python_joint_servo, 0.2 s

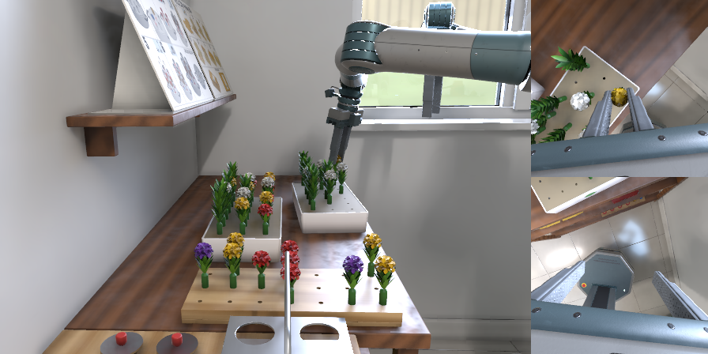R joints 107 28 -82 128 -69 93 -78, 412 -79 301, 0 0 -100, 0 -100 0, 128. L joints 98 9 -104 83 88 -72 62, 684 -42 143, 21 -5 -98, -23 -97 0, 28. Torso joints 658. Base. Camera 201 1231 401, 49 -84 -23, -86 -50 -1
right.servo_j([1.870, 0.491, -1.437, 2.242, -1.201, 1.620, -1.364])
right.gripper.move(0.128)
left.servo_j([1.708, 0.157, -1.824, 1.456, 1.536, -1.255, 1.079])
left.gripper.move(0.028)
torso.move(0.658)
base.move(0.000, 0.000, 0.000)

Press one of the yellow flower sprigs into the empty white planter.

left.servo_j([1.698, 0.155, -1.828, 1.452, 1.528, -1.249, 1.080])
left.gripper.move(0.022)
